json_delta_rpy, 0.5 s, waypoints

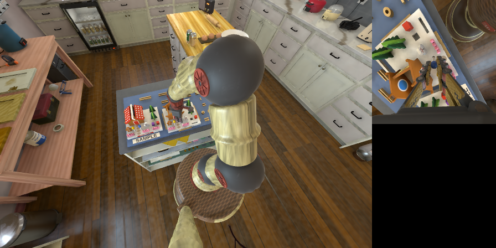R 413 -101 109, 6 -10 -99, -63 77 -11, 15. Base. Camera 27 150 836, 39 -31 -87, -62 -79 0

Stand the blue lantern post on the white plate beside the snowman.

{"arm": {"position": {"x": 1.1, "y": -1.9, "z": -0.6}, "rotation": {"roll": 0.0, "pitch": 0.1, "yaw": 0.0}, "grip": 0.00}, "base": {"forward": -0.1, "left": 0.0, "turn_left": 0.0}}
